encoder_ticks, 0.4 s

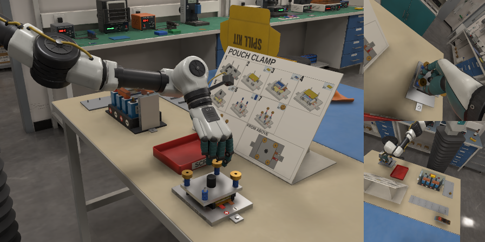R joints 10 59 45 22 -77 97, 209 -808 74, 0 0 -100, -59 -81 0, 1, tips 0 35 124, 28 58 125, 7 45 69, -10 41 63, -22 40 56. Torso joints 415. Base. Camera -525 -1067 514, 83 40 -40, 43 -90 -1
2166,2715,2557,2294,1170,3150,1,0,35,124,28,58,125,7,45,69,-10,41,63,-22,40,56,415,0,0,2048

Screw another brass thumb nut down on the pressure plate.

2166,2715,2557,2294,1170,3150,0,12,40,123,21,54,123,7,45,68,-10,41,63,-21,40,55,415,0,0,2048
